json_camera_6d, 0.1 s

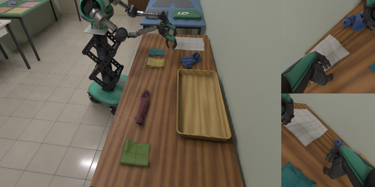R 268 -418 1698, 4 75 66, 100 -1 -4, 22, tips 15 28 124, 21 65 125, 4 66 125, -13 66 122, -28 68 110. L 299 -563 1865, 3 75 66, -97 -14 20, 22, tips 15 -28 124, 21 -65 125, 4 -65 125, -13 -66 122, -28 -68 109. Base. Camera 1680, -3 -75 -66
{"right": {"position": [0.268, -0.418, 1.698], "rotation": [0.024, -0.658, 0.753, 0.999, -0.012, -0.043], "gripper": 0.022, "thumb": [0.015, 0.028, 0.124], "index": [0.021, 0.065, 0.125], "middle": [0.004, 0.066, 0.125], "ring": [-0.013, 0.066, 0.122], "little": [-0.028, 0.068, 0.110]}, "left": {"position": [0.299, -0.563, 1.865], "rotation": [-0.242, 0.648, -0.723, -0.970, -0.139, 0.200], "gripper": 0.022, "thumb": [0.015, -0.028, 0.124], "index": [0.021, -0.065, 0.125], "middle": [0.004, -0.065, 0.125], "ring": [-0.013, -0.066, 0.122], "little": [-0.028, -0.068, 0.109]}, "base": [0.000, 0.000, 0.000]}

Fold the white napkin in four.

{"right": {"position": [0.268, -0.418, 1.698], "rotation": [0.024, -0.658, 0.753, 0.999, -0.012, -0.043], "gripper": 0.022, "thumb": [0.015, 0.028, 0.124], "index": [0.021, 0.065, 0.126], "middle": [0.004, 0.066, 0.125], "ring": [-0.013, 0.067, 0.122], "little": [-0.028, 0.069, 0.110]}, "left": {"position": [0.299, -0.563, 1.865], "rotation": [-0.242, 0.647, -0.723, -0.970, -0.139, 0.200], "gripper": 0.022, "thumb": [0.015, -0.028, 0.124], "index": [0.021, -0.065, 0.125], "middle": [0.004, -0.065, 0.125], "ring": [-0.013, -0.066, 0.122], "little": [-0.028, -0.068, 0.109]}, "base": [0.001, 0.009, 0.000]}
